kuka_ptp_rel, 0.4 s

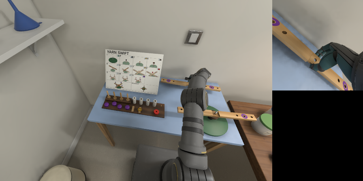R joints -1 64 -35 56 56 36 -36, 683 -145 52, 0 0 -100, 99 -13 0, 31, tips 13 18 105, 18 61 106, 4 62 105. Torso joints 514. Base. Camera 17 171 682, 64 11 -76, 17 -99 0

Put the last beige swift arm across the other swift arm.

PTP_REL {A1 -11.82, A2 -9.47, A3 -12.12, A4 16.58, A5 -4.94, A6 -2.28, A7 16.10}
GRIP(16.4)
SET_middle({middle_x -0.1, middle_y -1.1, middle_z -0.5})
